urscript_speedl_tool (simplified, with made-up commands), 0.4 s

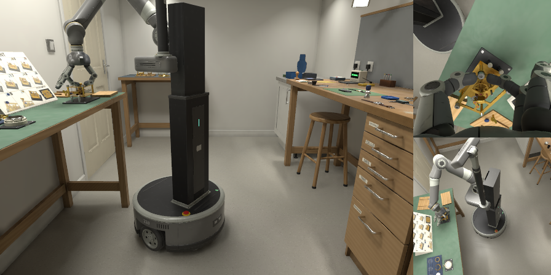R -666 157 1446, 0 100 0, -87 0 -50, 18, tips 0 -22 158, 30 115 166, 0 19 160, -30 113 166. Base. Camera 1130, 0 30 96, 100 0 0

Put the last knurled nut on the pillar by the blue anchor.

speedl(in_tool([0.001, 0.000, -0.011, 0.00, 0.00, 0.00]), a=5)
rq_move(225)
set_thumb([0.000, 0.000, 0.000])
set_index([0.000, 0.006, -0.005])
set_middle([0.000, 0.003, 0.000])
set_ring([0.000, 0.015, -0.012])
set_base([0.000, 0.000, 0.000])
